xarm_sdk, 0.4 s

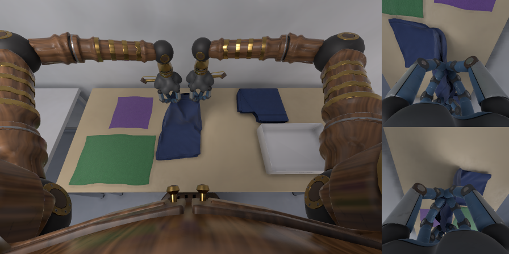R 635 -61 1041, 0 0 -100, -74 67 0, 8, tips 0 -15 174, 9 -4 171, 0 13 173, -13 -1 172. L 628 88 1040, 1 0 -100, 66 75 1, 8, tips 0 14 173, 11 1 173, 0 -14 173, -10 5 172. Base. Camera 103 -2 1704, 46 -2 -89, -3 -100 0
right.set_servo_cartesian([635.0, -61.4, 1040.7, 179.9, 0.2, -132.0])
right.set_gripper_position(37)
right.move_thumb(0.0, -14.9, 173.6)
right.move_index(9.4, -3.7, 170.9)
right.move_middle(0.4, 13.1, 172.7)
right.move_ring(-12.6, -0.8, 172.2)
left.set_servo_cartesian([628.2, 88.1, 1039.5, 179.7, 0.3, 138.5])
left.set_gripper_position(36)
left.move_thumb(0.0, 14.4, 173.1)
left.move_index(11.3, 0.5, 172.5)
left.move_middle(0.4, -13.6, 173.3)
left.move_ring(-10.2, 4.6, 172.2)
base.move(0.0, 0.0, 0.0)

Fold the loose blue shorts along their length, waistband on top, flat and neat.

right.set_servo_cartesian([567.8, -65.7, 1056.5, 179.5, -0.2, -132.0])
right.set_gripper_position(0)
right.move_thumb(0.0, 3.0, 161.3)
right.move_index(-13.2, -0.1, 153.6)
right.move_middle(0.3, -13.7, 153.3)
right.move_ring(14.3, 0.2, 153.0)
left.set_servo_cartesian([559.9, 82.8, 1055.4, 180.0, -0.1, 138.4])
left.set_gripper_position(0)
left.move_thumb(0.0, -1.7, 162.4)
left.move_index(-15.5, 0.3, 152.2)
left.move_middle(0.5, 15.4, 152.2)
left.move_ring(15.7, -0.4, 152.0)
base.move(0.1, 0.0, 0.0)
